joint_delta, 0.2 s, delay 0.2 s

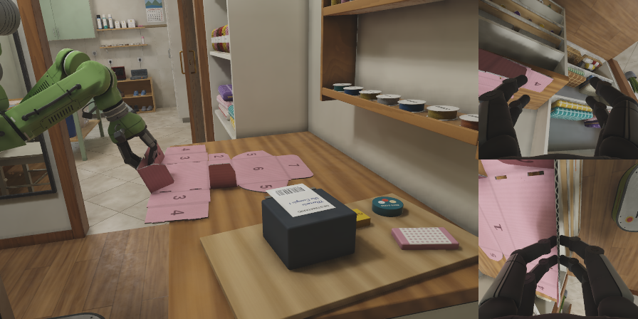R joints -29 -28 62 79 139 112 -6, 465 -1 889, 35 12 -93, -94 6 -35, 0, tips 18 -6 145, 18 6 147, -18 6 146, -18 -6 147. L joints -7 -29 25 134 119 124 72, 405 230 946, 51 23 -83, -43 90 -1, 98, tips 18 57 147, 18 -57 147, -18 -57 147, -18 57 147. Torso joints 716. Base. Camera 580 -942 1193, 14 94 -32, 98 -16 -6

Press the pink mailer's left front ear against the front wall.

R513493501506522491455500t500524485i500462473m500463473r500538472 L395481352500530263772501t500500500i500500500m500500500r500500500 B500500500
